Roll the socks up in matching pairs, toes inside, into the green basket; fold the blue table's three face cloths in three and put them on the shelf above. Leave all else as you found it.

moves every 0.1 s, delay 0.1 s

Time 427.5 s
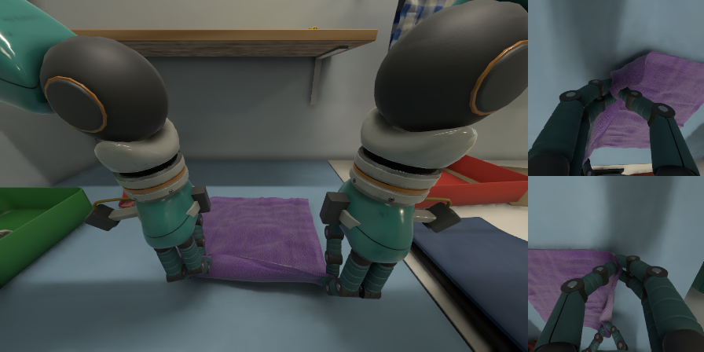C529 R524559285492600504499504400000t500492647i512504647m488504648e582449281 L474562292505599512484489598000t500511646i512492646m488495648e405470279 E500529

R501510496499500500500 L499506496501500500500
R501509496 L500505497501500500500
R501508496 L500505497e502501500
R501506497 L500504498501500500500e502500500
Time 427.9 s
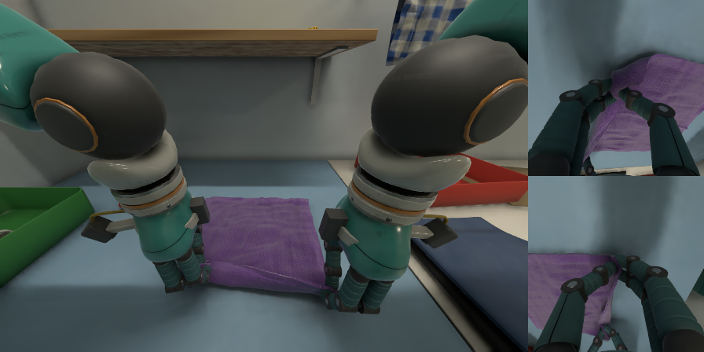C529 R524562283492600503499503400000t500492647i512504647m488504648e582452282 L474564291505599513484487598000t500511646i512492646m488495648e406471279 E500529

R501505499 L499502499
L499502499
hold
hold
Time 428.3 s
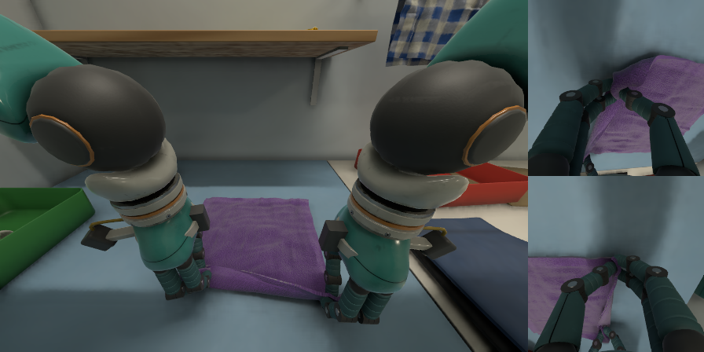C529 R524565282492600503499503400000t500492647i512504647m488504648e582454282 L474565290505599514484487598000t500511646i512492646m488495648e406472279 E500529

hold
L499500498500502500500
L499499497499503500500t500497498i500500499m500502497
L499499496t500508499i500489500m500489498
L499498497499501500500t500516500i500483500m500481499
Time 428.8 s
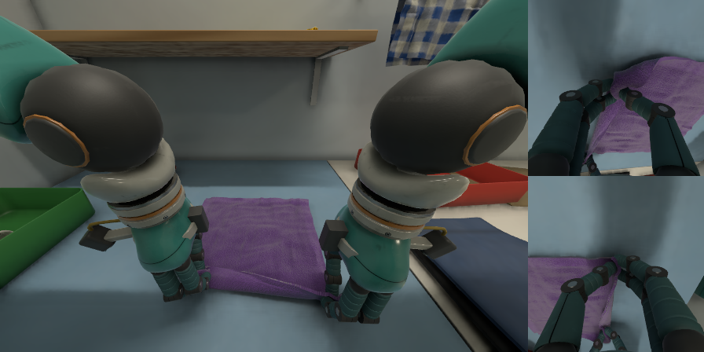C529 R524564282492600504499503400000t500492647i512504647m488504648e582454282 L474565289505599513487488598002t500511645i512491646m488493648e405471279 E500529

L499498496t500517500i500483500m500480499
L500497496499500500500t500510500i500490500m500487500
L499498496498500500500t500504500
L499498497
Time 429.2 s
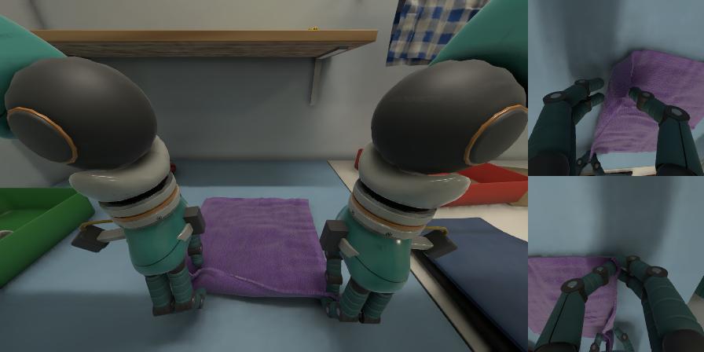C529 R525564282493600504499503400000t500492647i512504647m488504648e582454282 L474564288505599512487489599036t500527645i512474646m488474646e404471279 E500529

L499498497499500500500
L499497496499500500500
L499497496498500500500
L499498497
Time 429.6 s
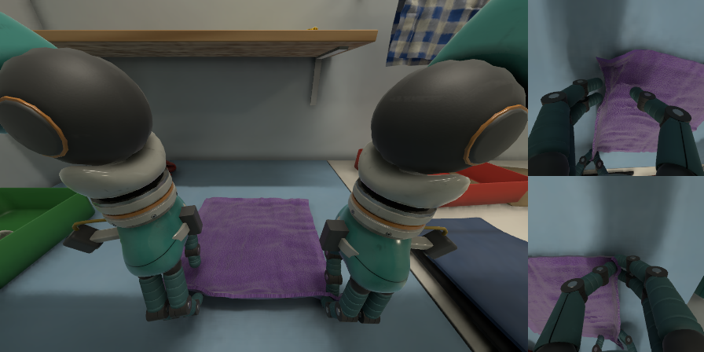C529 R525564282493600504499504400000t500492647i512504647m488504648e582454282 L473563286505599510487491599037t500528645i512474646m488473646e404470278 E500529

L499498498499500499500
L499497498499500499500
L498496498499501500500
L497495499499502501500
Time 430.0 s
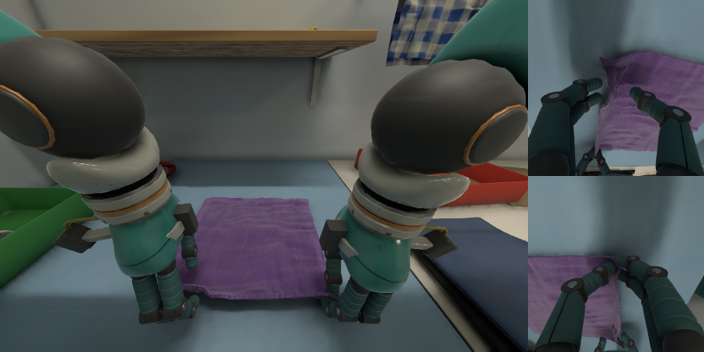C529 R525564282493600504499504400000t500492647i512504647m488504648e582454282 L473562285506599508487493599037t500528645i512474646m488473646e403470278 E500529

L496493500499503502500
L495491501498504503500
L494490501498505503500
L494490501499505502500
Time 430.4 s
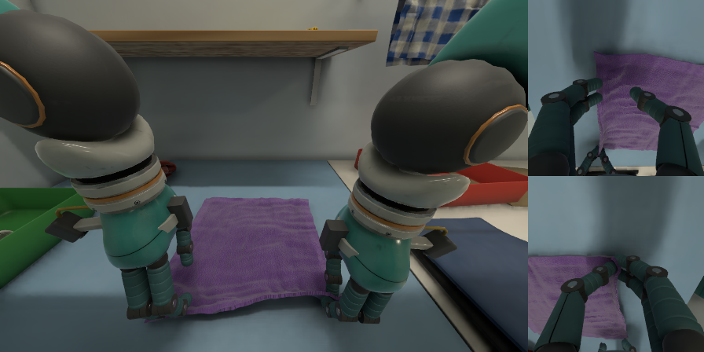C529 R525564282493600504499504400000t500492647i512504647m488504648e582454282 L471559285503600505493495600037t500528645i512474646m488473646e402466277 E500529

L495491500499505502500
L495491500499504502500e501489500
L496493501499503502500
L498496500499502501500
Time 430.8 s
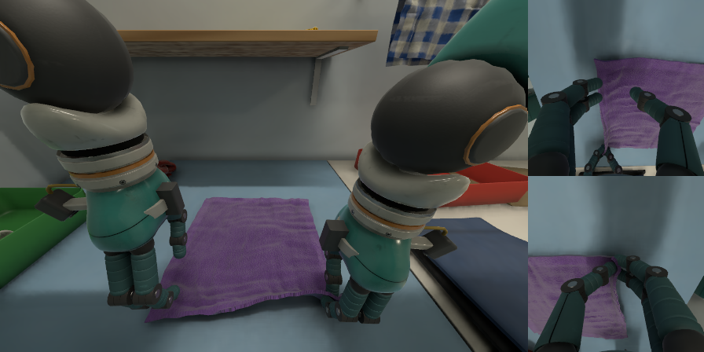C529 R525565282493600503499503400000t500492647i512504647m488504648e582454282 L468555285501600504499496600037t500528645i512474646m488473646e402462277 E500529

L499498500
hold
hold
L499502499t500498500i500502500m500502500
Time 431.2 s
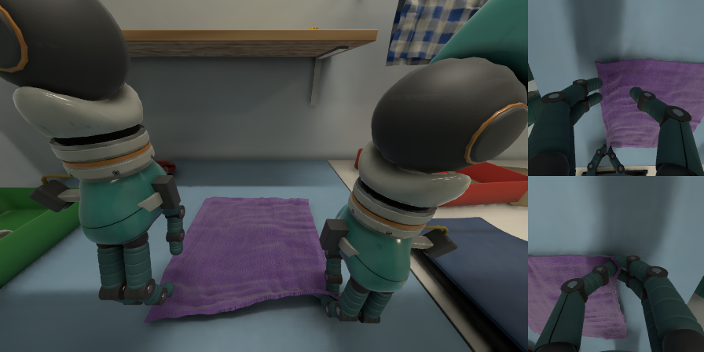C529 R525564282492600504499504400000t500492647i512504647m488504648e582453282 L468554285500600503501497600037t500528645i512474646m488473646e401461277 E500529

L499505497t500497500
L498508495499499500500t500498500
L498510494499498500500t500498500i500502500m500502500
L498511495t500500501i500500501m500501500
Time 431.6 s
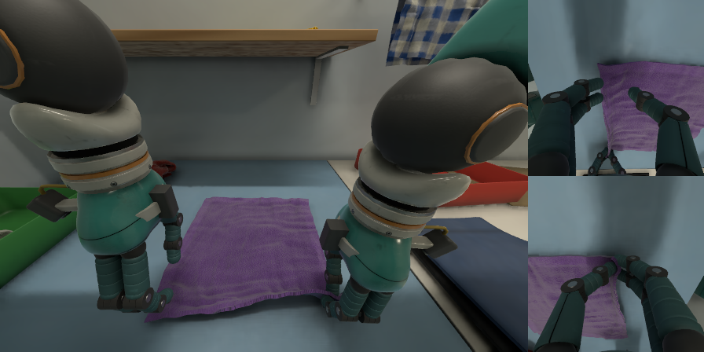C529 R525564282493600504499504400000t500492647i512504647m488504648e582453282 L467557283500600502499498600033t500525645i512476646m488475646e401463277 E500529

L498511495499499500500i500499500
L498512496499499500500t500501500
L498512497
L499513498
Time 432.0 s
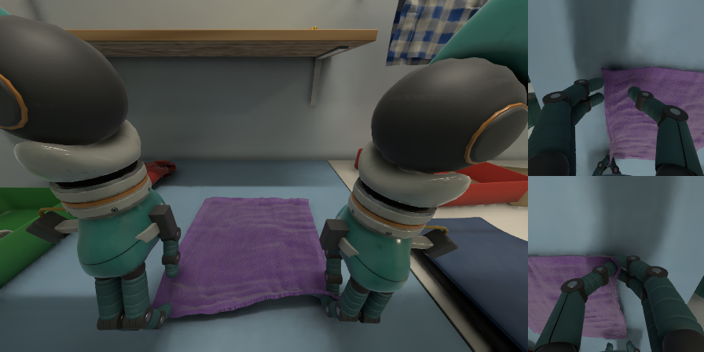C529 R525564282493600504499503400000t500492647i512504647m488504648e582453282 L466562281500600501498499600033t500526646i512475646m488476646e401467277 E500529

L500512500
L500512500i500501500
L500511500
L500508500
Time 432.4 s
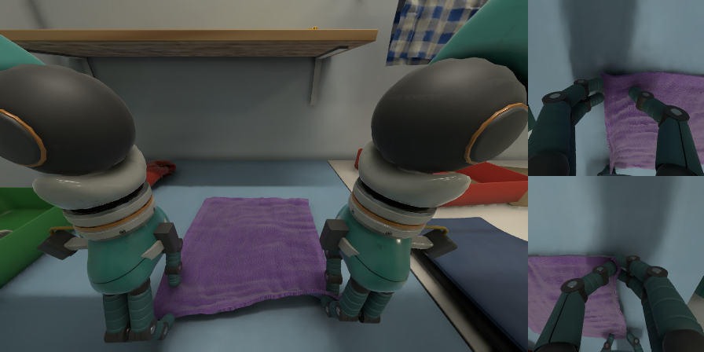C529 R525564282493600504499503400000t500492647i512504647m488504648e582453282 L466567281500600501498499600034t500526645i512475646m488476646e401470277 E500529

L500505500
hold
hold
L500502500t500496500i500504500m500504500
L500502501
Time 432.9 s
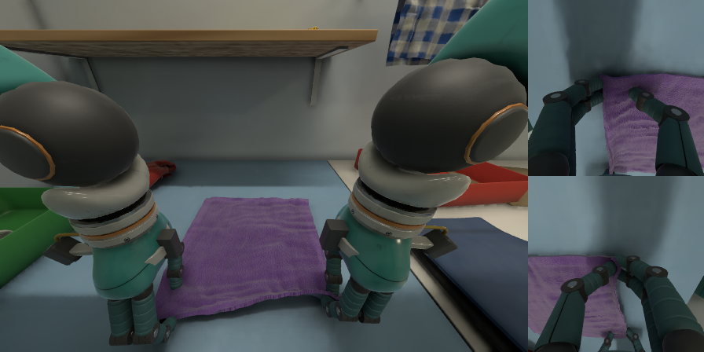C529 R525564282492600504499504400000t500492647i512504647m488504648e582453282 L466568281500600502498498600033t500526645i512476646m488476646e402472277 E500529

L500501502501500500500t500496500i500504500m500504500
L500501502t500496500i500504500m500504500
L500501502501500500500t500496500i500504500m500504500
L500501503t500496500i500504500m500504500
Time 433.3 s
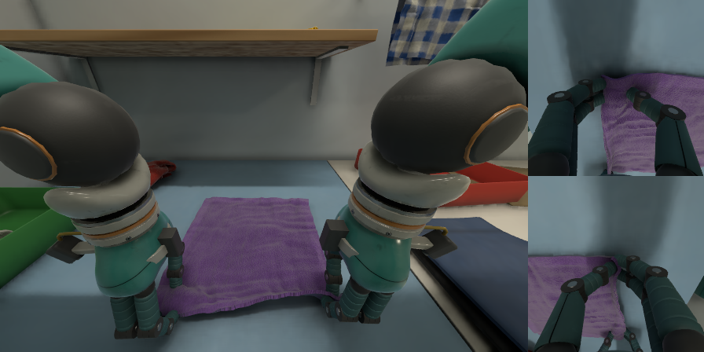C529 R525564282493600503499503400000t500492647i512504647m488504648e582454282 L466568282500600503498497600023t500521645i512481646m488481646e402472277 E500529

L499501503t500496500i500504500m500504500
L499501503501500500500t500496500i500504500m500504500
L500501503i500504500m500504500e503498501
L500501503t500497500i500504500m500505500
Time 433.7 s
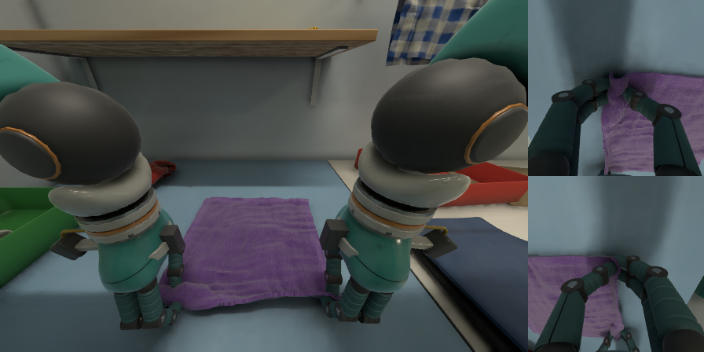C529 R525564282493600504499504400000t500492647i512504647m488504648e582453282 L466568284500600505498495600013t500515645i512486646m488486646e402471278 E500529

L500501503501500500500t500497500i500504500
L499501503t500497501i500505500m500505500
L499501502501500500500t500497501m500505500
Lt500496500i500506500m500505500
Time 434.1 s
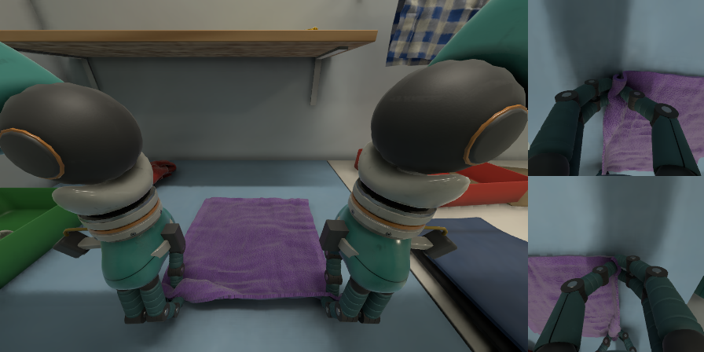C529 R525564282493600504499504400000t500492647i512504647m488504648e582454282 L466568285500600506498494600008t500514646i512488647m488490647e402471278 E500529

L500502502t500494500m500506500
Lt500499499i500502499m500506499
Lm500507499
Lt500496499i500504499m500503499
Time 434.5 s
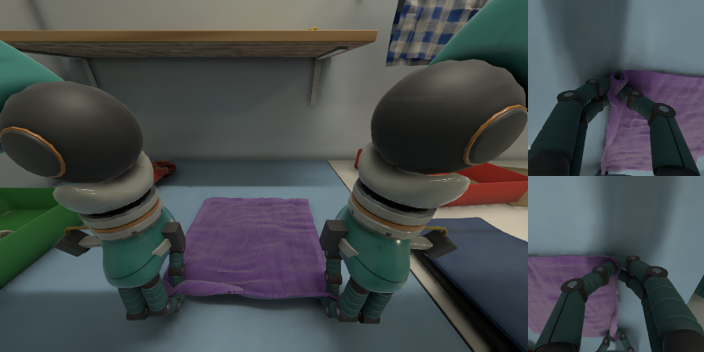C529 R525564282492600504499503400000t500492647i512504647m488504648e582454282 L466568285500600506498494600006t500514646i512488648m488493648e402471278 E500529

Lt500492498i500506498m500504498
Lt500489497i500508498m500506497
R499499500 L499500500t500490496i500508497
L499497499500501499500
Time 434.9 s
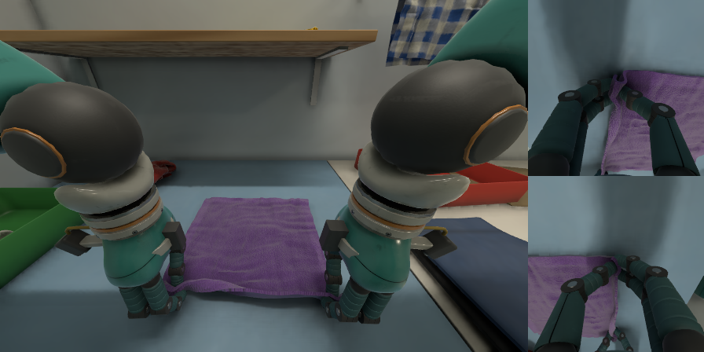C529 R524564282492600504499503400000t500492647i512504647m488504648e582454282 L466568285500600506498494600002t500512646i512492646m488493647e402471278 E500529

R499497501 L499492500499502498500
R500495501 L499488502498501497500
R500493503498500500500 L500488503497500497500
R500492505497500500500 L500489504496500498500
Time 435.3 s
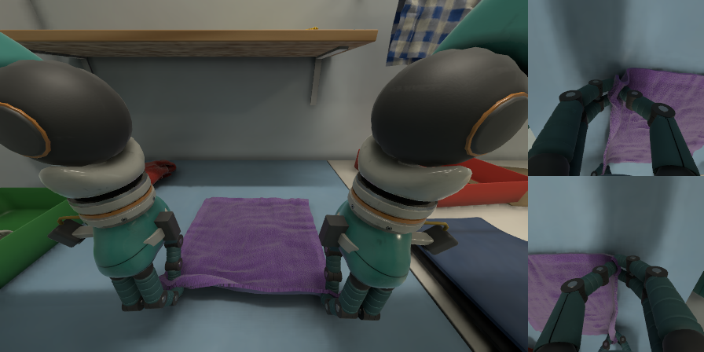C529 R524563283493600503499503400000t500492647i512504647m488504648e582453282 L466564286503600505499495600002t500512646i512493646m488493647e400469276 E500529

R500490506497500500500 L500490505495501500500
R500490507496500500500 L500491506495500501500
R501490508495500500500 L500492506495500501500
R501490508495500499500e501494498 L500492506495500500500
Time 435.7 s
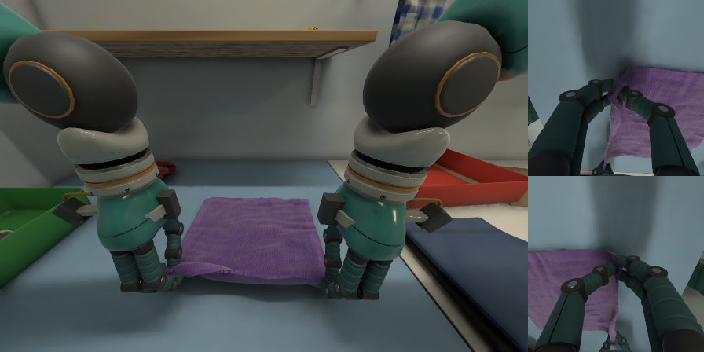C529 R524559285492600498499497400000t500492647i512504647m488504648e583450281 L466560288503600498499502600001t500511646i512493646m488493647e399466276 E500529

R500491508495500499500e500496499 L500492507495500500500
R499492509495500500500e501499500 L500493509495500500500
R500494510495500500500 L500494509495500500500e505496503
R501493511496500500500 L500493509495500500500
